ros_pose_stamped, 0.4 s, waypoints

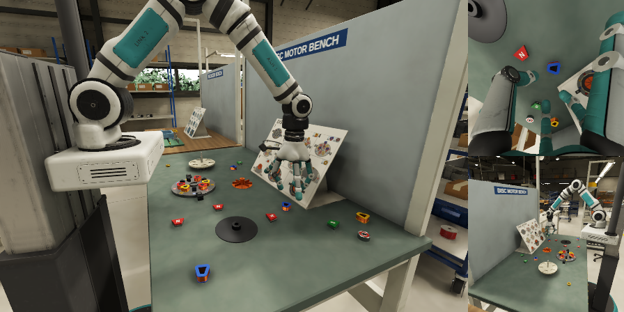R 578 -7 100, -3 -3 -100, 100 6 -3, 50, tips 0 -33 147, 113 -37 129, 19 27 147, -19 27 146, -110 -36 132. Base. Camera 280 -595 389, 18 94 -28, 98 -19 -1
pose: {position: {x: 0.5780, y: -0.0068, z: 0.1000}, orientation: {x: -0.684, y: -0.729, z: 0.021, w: 0.000}}
gripper: {position: 0.0503}
thumb: {thumb_x: 0.0000, thumb_y: -0.0331, thumb_z: 0.1469}
index: {index_x: 0.1126, index_y: -0.0366, index_z: 0.1294}
middle: {middle_x: 0.0195, middle_y: 0.0269, middle_z: 0.1468}
ring: {ring_x: -0.0194, ring_y: 0.0268, ring_z: 0.1465}
little: {little_x: -0.1095, little_y: -0.0357, little_z: 0.1322}
base: {forward: 0.0000, left: 0.0000, turn_left: 0.000}

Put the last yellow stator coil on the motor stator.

pose: {position: {x: 0.6830, y: -0.1125, z: 0.1026}, orientation: {x: -0.595, y: -0.804, z: 0.013, w: -0.004}}
gripper: {position: 0.0501}
thumb: {thumb_x: 0.0000, thumb_y: -0.0333, thumb_z: 0.1469}
index: {index_x: 0.1121, index_y: -0.0365, index_z: 0.1297}
middle: {middle_x: 0.0199, middle_y: 0.0272, middle_z: 0.1462}
ring: {ring_x: -0.0196, ring_y: 0.0276, ring_z: 0.1467}
little: {little_x: -0.1127, little_y: -0.0368, little_z: 0.1290}
base: {forward: -0.0001, left: -0.0002, turn_left: 0.000}
